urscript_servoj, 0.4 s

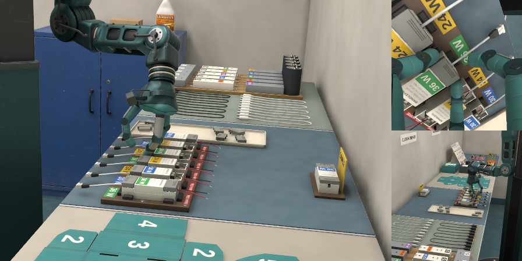R joints 59 -12 106 -30 -75 -143, 137 -226 51, -20 16 -97, 14 98 13, 46, tips 0 -35 152, 22 13 150, -30 17 153. Torso joints 828. Base. Camera -401 -1351 462, 49 82 -28, 86 -50 5
servoj([1.0331, -0.2177, 1.8492, -0.5156, -1.3069, -2.4994])
rq_move(175)
set_thumb([0.000, -0.035, 0.152])
set_index([0.022, 0.013, 0.150])
set_middle([-0.030, 0.017, 0.153])
set_torso([0.828])
set_base([0.000, 0.000, 0.0000])

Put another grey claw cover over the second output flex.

servoj([1.0332, -0.2192, 1.8731, -0.5127, -1.3266, -2.5106])
rq_move(159)
set_thumb([0.000, -0.037, 0.152])
set_index([0.031, 0.018, 0.152])
set_middle([-0.032, 0.018, 0.153])
set_base([0.000, 0.000, -0.0001])
